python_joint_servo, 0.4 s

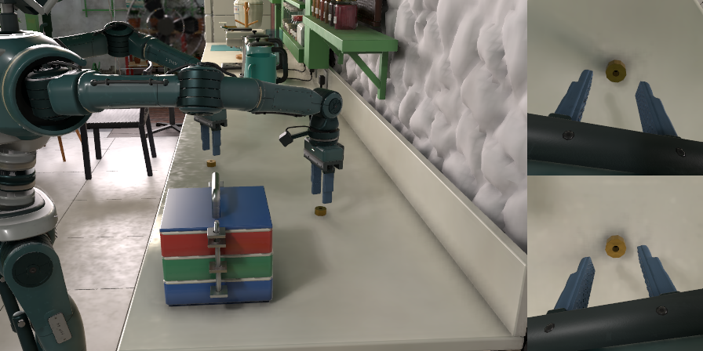R joints 97 50 -114 56 -76 78 18, 557 -462 51, 0 0 -100, 26 97 0, 50. L joints 99 3 -113 69 -73 73 62, 513 -20 52, 0 0 -100, 0 100 0, 50. Torso joints 507. Base. Camera -227 -1404 534, 52 78 -34, 83 -55 0
right.servo_j([1.694, 0.878, -1.987, 0.970, -1.324, 1.354, 0.313])
right.gripper.move(0.050)
left.servo_j([1.730, 0.044, -1.971, 1.196, -1.271, 1.274, 1.074])
left.gripper.move(0.050)
torso.move(0.507)
base.move(0.000, 0.000, 0.000)

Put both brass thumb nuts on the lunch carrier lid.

right.servo_j([1.688, 0.876, -1.986, 0.969, -1.325, 1.346, 0.313])
left.servo_j([1.726, 0.047, -1.974, 1.202, -1.277, 1.266, 1.078])
